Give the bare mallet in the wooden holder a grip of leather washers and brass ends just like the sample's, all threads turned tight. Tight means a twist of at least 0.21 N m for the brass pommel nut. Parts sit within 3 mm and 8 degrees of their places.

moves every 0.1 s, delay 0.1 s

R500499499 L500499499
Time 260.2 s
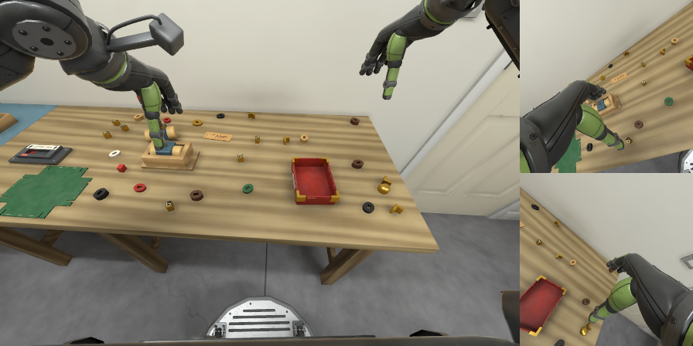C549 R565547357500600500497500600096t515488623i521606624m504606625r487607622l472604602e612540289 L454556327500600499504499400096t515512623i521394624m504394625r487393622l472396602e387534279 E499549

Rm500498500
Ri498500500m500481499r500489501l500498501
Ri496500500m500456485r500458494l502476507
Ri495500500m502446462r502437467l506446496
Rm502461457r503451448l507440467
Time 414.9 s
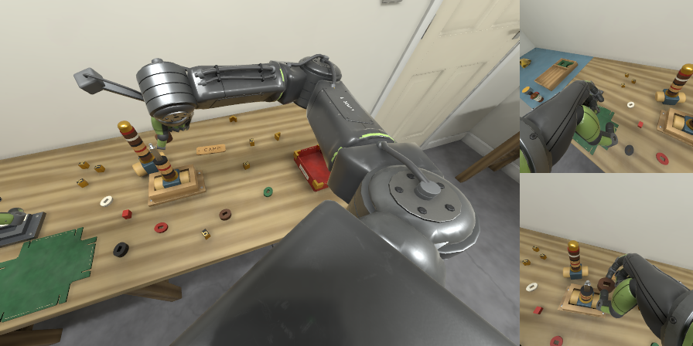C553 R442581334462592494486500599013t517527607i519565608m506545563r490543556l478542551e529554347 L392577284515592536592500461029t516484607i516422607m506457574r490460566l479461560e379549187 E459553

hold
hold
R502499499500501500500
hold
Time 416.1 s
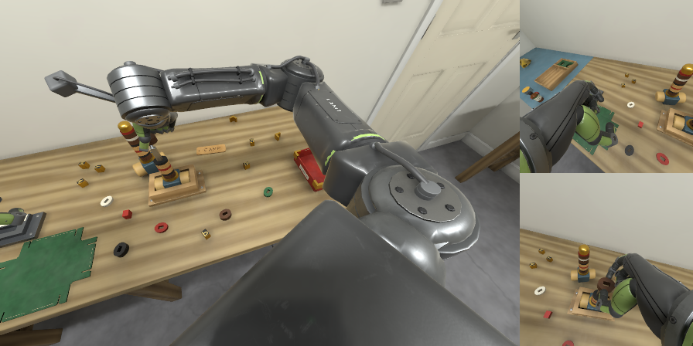C553 R433582332462592495487500599013t518527607i519565608m506545563r490543556l478542551e521554346 L392577284515592536592500461029t516484607i516422607m506457574r490460566l479461560e379549187 E459553

R501507500
R502509500
R501511500
R501515499
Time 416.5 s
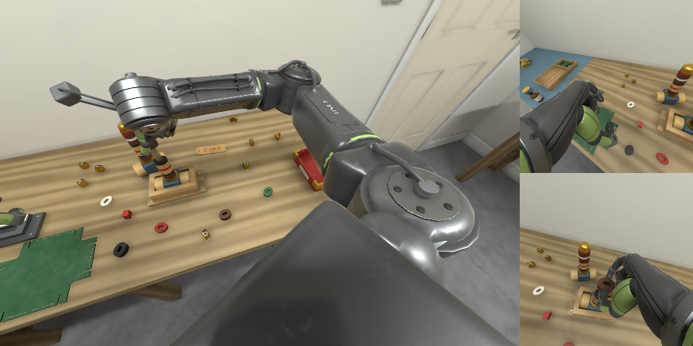C553 R432586332462592495488500599013t518527607i519565608m506545563r490543556l478542551e519556345 L392577284515592536592500461029t516484607i516422607m506457574r490460566l479461560e379549187 E459553

R502519500
R502522500e504509500
R501521499
R501514499
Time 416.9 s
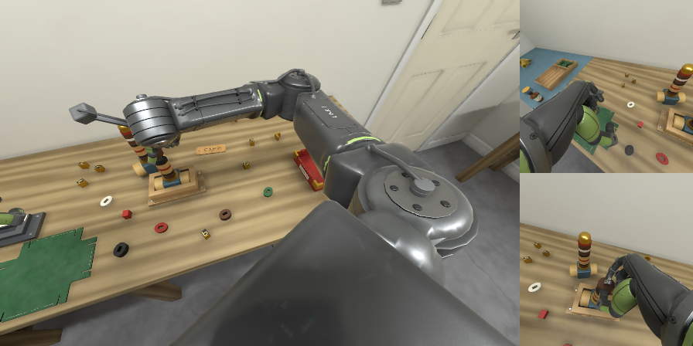C553 R432594332462592495488500599013t519527607i519565608m506545563r490543556l478542551e521560345 L392577284515592536592500461029t516484607i516422607m506457574r490460566l479461560e379549187 E459553

R501507499
R501503500
hold
hold
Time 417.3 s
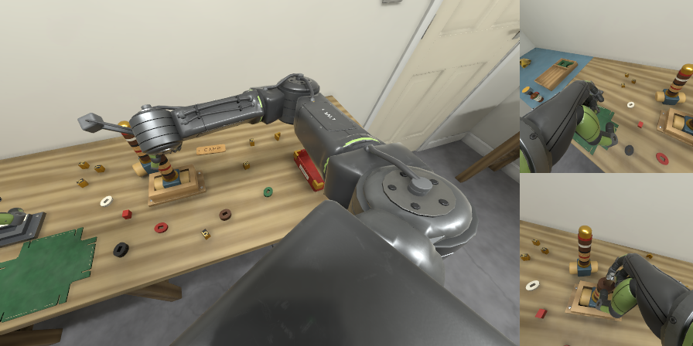C553 R432598332462592495487500599013t519527607i519565608m506545563r490543556l478542551e521562345 L392577284515592536592500461029t516484607i516422607m506457574r490460566l479461560e379549187 E459553

hold
hold
hold
R503499500
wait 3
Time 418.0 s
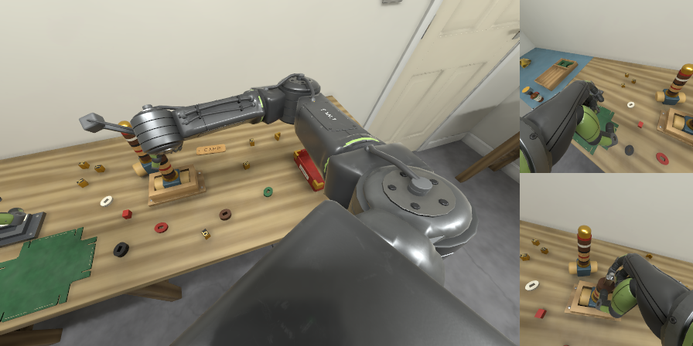C553 R433598332462592496488500599013t519527607i519565608m506545563r490543556l478542551e521562345 L392577284515592536592500461029t516484607i516422607m506457574r490460566l479461560e379549187 E459553

Rt499503499i500495498
Rt499500500i500499500
Rt500498500i500502500
Rt500495500i500504500
Rt499491500i499511499m500499503r500499502l500499501
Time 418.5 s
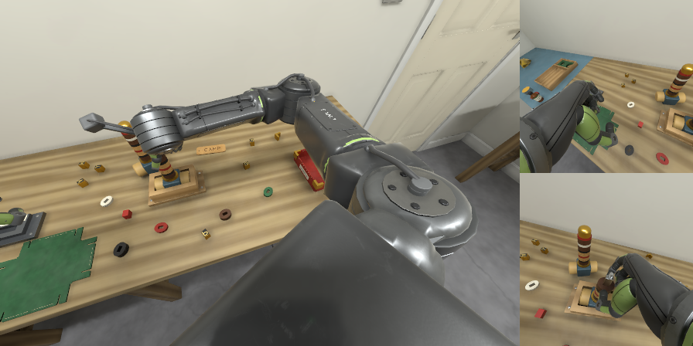C553 R433598332462592495488500599015t519525607i518567608m506545563r490543556l478542551e521562345 L392577284515592536592500461029t516484607i516422607m506457574r490460566l479461560e379549187 E459553

R501498500t497490500i498511499m500499507r500498505l501498505
Rt497495500i498507500m500498507r500499504l500499504
Rt499498500i499502500m500500506r500497504l501498503
Rm500500505r500498504l501499504
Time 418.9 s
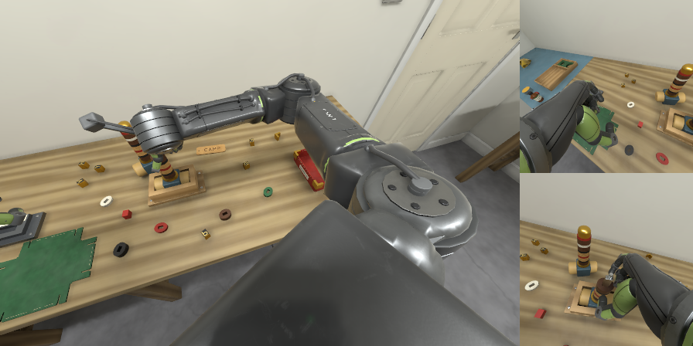C553 R433598332462592495488500599029t516516607i516578608m506543570r490542560l478540555e521562345 L392577284515592536592500461029t516484607i516422607m506457574r490460566l479461560e379549187 E459553

Rl501499504
Rr500500502
Rr500500502
Rl500500501
R505498500t500501500r500501501 L500504504t500498500i500501500
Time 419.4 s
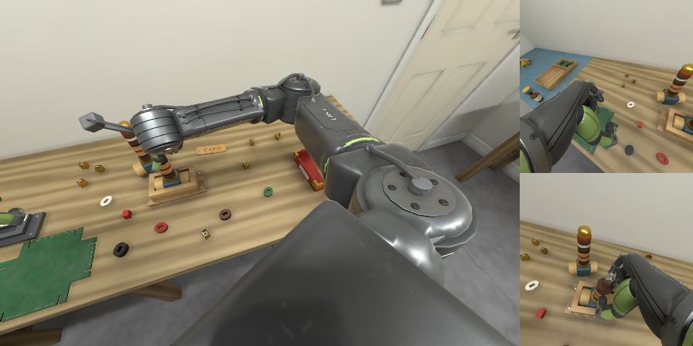C553 R432598332462592495488500599030t516516607i516578608m506543574r490540565l479539559e521562345 L392577284515592536592500461029t516484607i516422607m506457574r490460566l479461560e379549187 E459553

R511497501 L497512512t500495499i501505499m500500498r500500498l500499498
R518494503 L494521521t500498500i500502500m499500500r499500500l501500500
R524490505499499500500 L493528527t500495499i500505499m500500499r500500499l501500499e500512521
R530486509499497500500 L492533529500499500500t500501500i500499501m500500501r500500501l500500501e501512524
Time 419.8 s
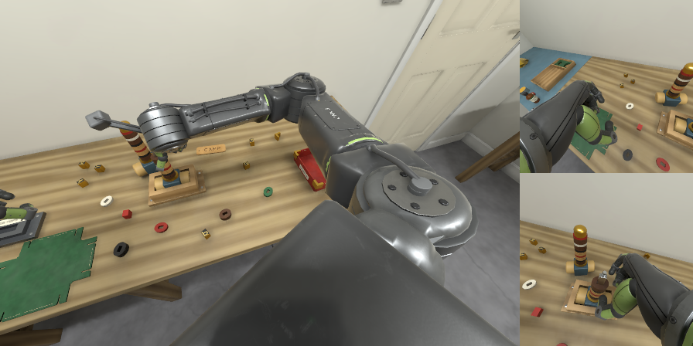C553 R437597333462592496488500599029t516517607i516578608m506543574r490540566l479539560e525562346 L390582289515592536592500461024t516481606i517425607m506457573r490460565l479461559e379552191 E459553

R534482514500496500500 L491535530
R535478518500495501500 L491537530
R535477521500495500500e550486499 L491539529
R535478524500494500500e549485494 L492540527501499501500
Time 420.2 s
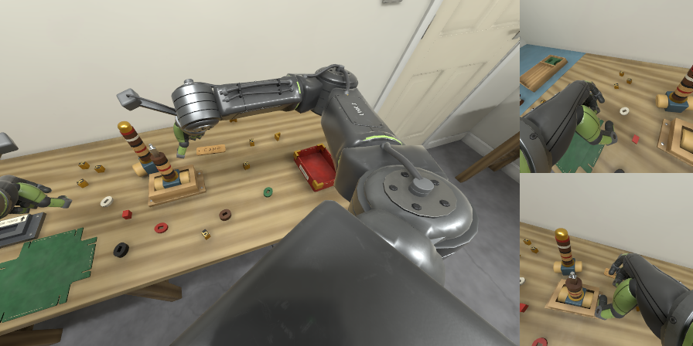C553 R450589339461592493482500598029t516517607i516578608m506543574r490540566l479539560e543558347 L385598302515592536593499462025t516481606i517425608m506457574r490460566l478461560e380559201 E459553

R535478527500494500500 L492540525
R532480527500495500500 L493539522
R528484524500496500500 L494537518
R521487518500497500500 L495532513501499500500e507514515
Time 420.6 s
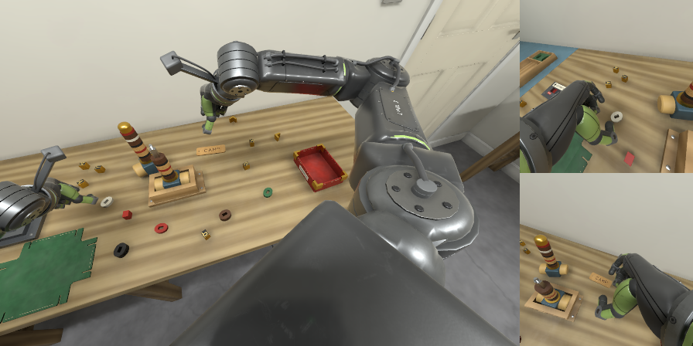C553 R465581351463592490474500597029t516517607i516578608m506543574r490540566l479539560e563553344 L381617313515592536593500463026t516481606i517425608m506457574r490460566l478461560e382568211 E459553

R514490511500498500500 L497525508
R508494505 L498516504
L499510500
L500505499
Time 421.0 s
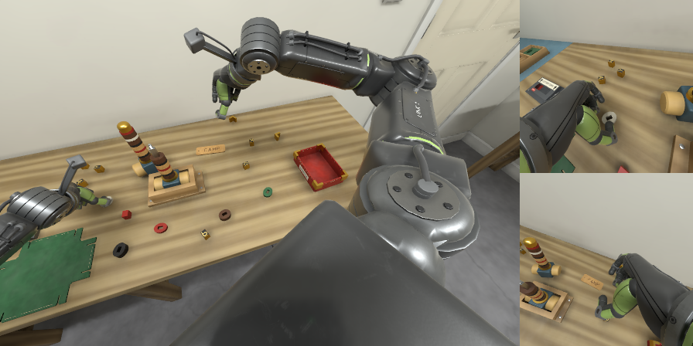C553 R472577357463592488471500596029t516517607i516578608m506543574r490540566l479539560e571551341 L379628318514592536593500463026t516481606i517425608m506457574r490460566l478461560e385572215 E459553

hold
R500499499
hold
R500499499
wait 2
R499499498
hold
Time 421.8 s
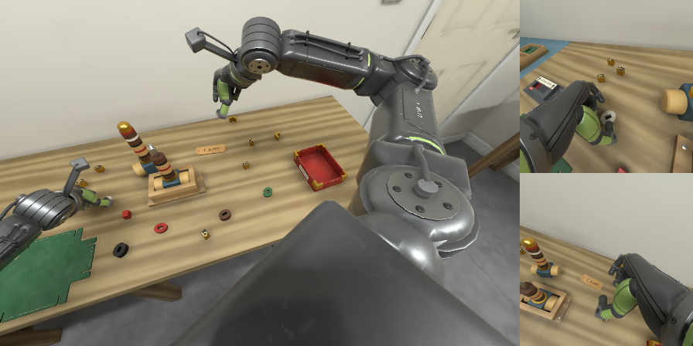C553 R472577357463592489471500596029t516517607i516578608m506543574r490540566l479539560e572552341 L379629318514592537593500463026t516481606i517425608m506457574r490460566l478461560e385573215 E459553

R499499498
hold
hold
L500502499500499500500
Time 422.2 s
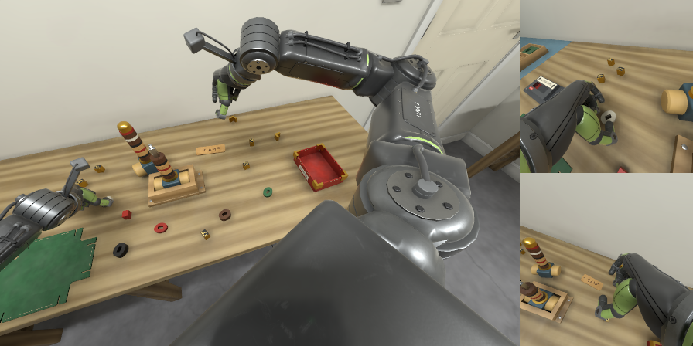C553 R471577357463592489471500596029t516517607i516578608m506543574r490540566l479539560e571552341 L379629318514592537593500464026t516481606i517425608m506457574r490460566l478461560e385573215 E459553

L500506498
L501509498500499500500
L501511498500499500500
L501511499
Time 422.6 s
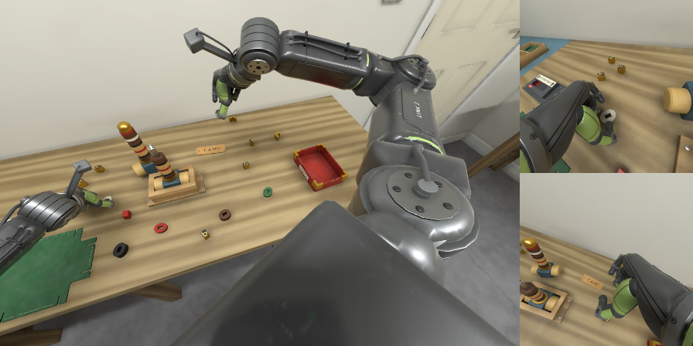C553 R471577357463592489471500596029t516517607i516578608m506543574r490540566l479539560e571552341 L379632318514592537594500465026t516481606i517425608m506457574r490460566l478461560e386575216 E459553

L500509499
L500506499
L501503499
L501501499
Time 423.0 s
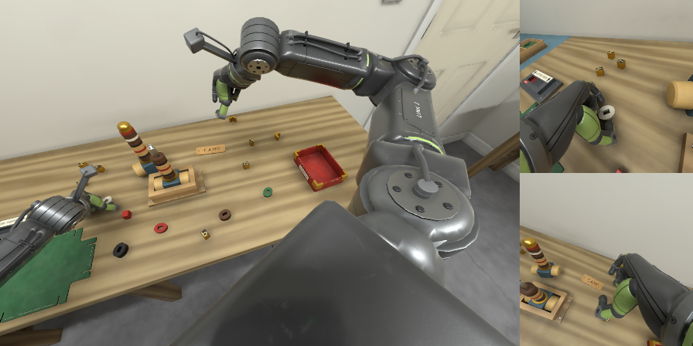C553 R471577357463592489471500596029t516517607i516578608m506543574r490540566l479539560e571552341 L379636318514592537594500465026t516481606i517425608m506457574r490460566l478461560e387577216 E459553

hold
hold
Lt500495500i500505500
hold
Lt501496500i501505500
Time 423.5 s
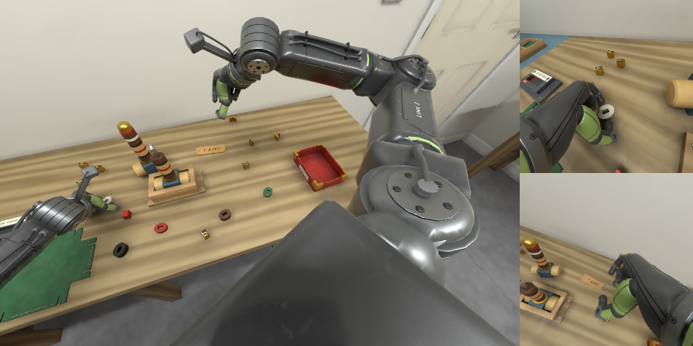C553 R471577357463592489471500596029t516517607i516578608m506543574r490540566l479539560e571552341 L379637318514592537594500465022t516479606i517427608m506457574r490460566l478461560e387577216 E459553

Li501505500
Li500505500
Lt500497500i500505500
Lt500497500i501505500
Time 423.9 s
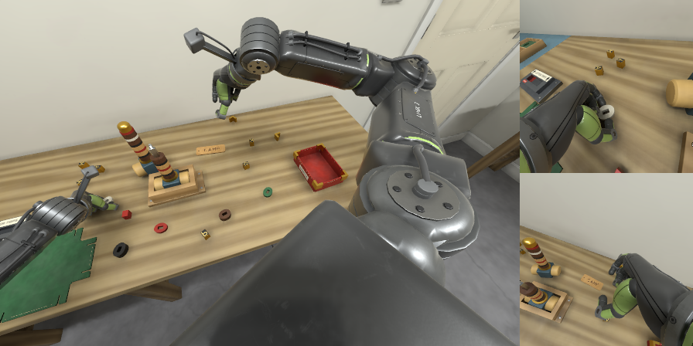C553 R471577357463592489471500596029t516517607i516578608m506543574r490540566l479539560e571552341 L379637318514592537594500465016t517477606i517433608m506457574r490460566l478461560e387577216 E459553

Lt499500500i500501500
Lt500498499i501503498m500500499r500500499l501500499
Lt500495498i501505497m500500497r500500497l501500497
Lt500493498i501507497
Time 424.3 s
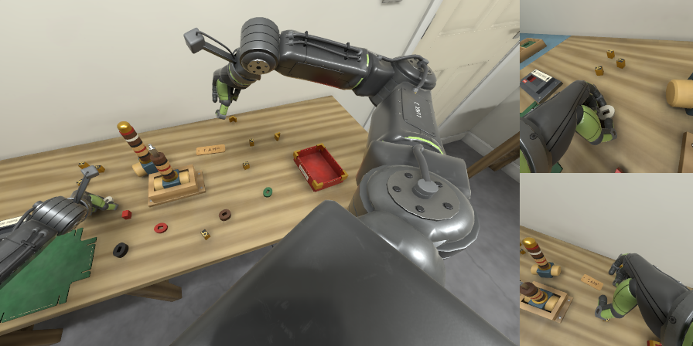C553 R471577357463592489471500596029t516517607i516578608m506543574r490540566l479539560e571552341 L379637318514592537594500465014t517475606i518435608m506457573r490460565l479461559e387577216 E459553

Lt500497499i500505498m500500497r500500497l501500497
Lt500499500i500503499m500500497r500500497
Lm500500497r500500497l500500498
L500496499t499500499m500500497r500500497l500500498
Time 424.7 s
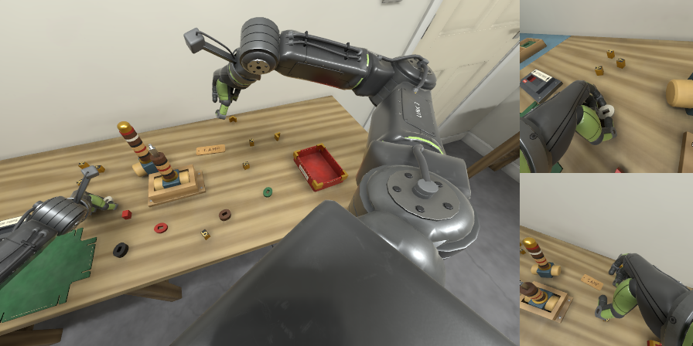C553 R471577357463592489471500596029t516517607i516578608m506543574r490540566l479539560e571552341 L379637318514592537594500465013t518474606i517435608m506457569r490460561l479461556e387577216 E459553

L500492499m500500497r500499498l500499498
L501483500500503500500e496489499
L504475500500507500500t500497499i501505499m500499499r499499499l500499499e493483496
L507467500500511500500
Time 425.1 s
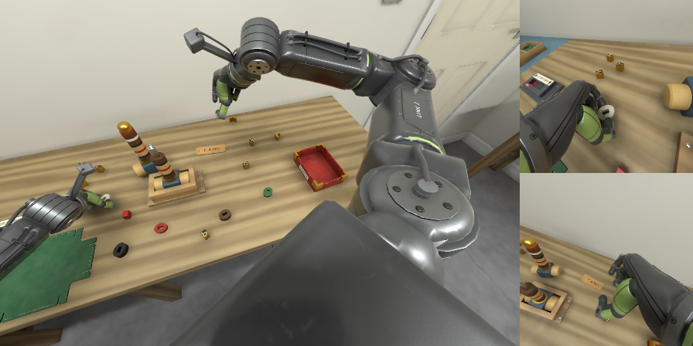C553 R471577357463592489471500596029t516517607i516578608m506543574r490540566l479539560e571552341 L380632318515592536593500462014t517475606i517435608m506456566r490459559l479460553e386575216 E459553

L510461501500514500500
L514457503500516500500
L518458504500517500500
L522460505500517500500
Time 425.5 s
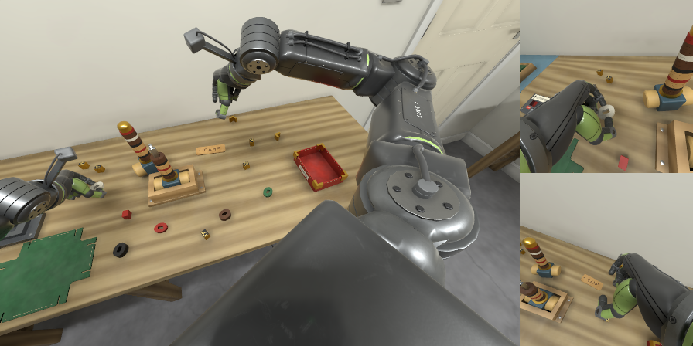C553 R471577357463592489471500596029t516517607i516578608m506543574r490540566l479539560e571552341 L385615319522592532582500443013t517474607i518435608m506456566r490459559l478459553e383567213 E459553

L525461505500517500500e498479505
L527463506500518500500e499479507
L529465507500518500500
L532468507500517499500
